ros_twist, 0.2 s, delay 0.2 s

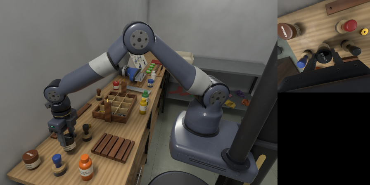R 577 273 85, 0 0 -100, 12 -99 0, 49. Base. Camera 146 635 564, 29 -84 -45, -93 -35 5

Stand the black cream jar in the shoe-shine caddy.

twist: {linear: {x: -0.056, y: -0.190, z: 0.134}, angular: {x: 0.00, y: 0.00, z: 0.00}}
gripper: {position: 0.039}
cmd_vel: {linear: {x: 0.000, y: 0.000}, angular: {z: 0.00}}
